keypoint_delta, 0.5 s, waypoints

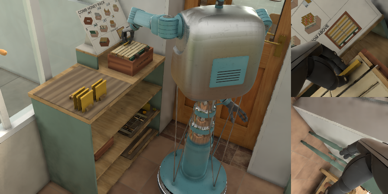R 636 1211 1449, 26 52 -81, 85 27 45, 96, tips 15 -12 123, 21 106 124, 4 106 125. L -98 887 1896, -3 100 1, 85 4 -53, 11, tips 15 -34 124, 24 -60 125, 6 -60 125. Base. Camera 1822, 2 58 81, 100 -3 0

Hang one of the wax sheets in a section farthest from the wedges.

R500500500 L500501500506500497495499503t500505500i500498500m500498500 B500500500
